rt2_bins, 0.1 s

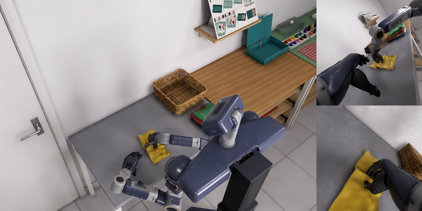R 530 33 815, 2 -1 -100, 99 -16 2, 24, tips 16 33 122, 21 71 125, 4 74 124, -12 72 121, -28 74 109. L 406 234 935, 28 -42 -86, -50 71 -50, 96, tips 15 9 124, 21 -103 125, 4 -103 126, -12 -104 122, -27 -100 104. Base. Camera -398 676 2389, 55 -41 -73, -60 -80 0

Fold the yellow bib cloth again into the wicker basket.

0 129 128 128 128 128 128 184 128 127 128 128 129 129 128 127 129 128 128 128 128 128 128 128 128 128 128 128 128 1 128 128 128 128 128 128 128 128 128 128 128 128 128 128 128 128 128 128
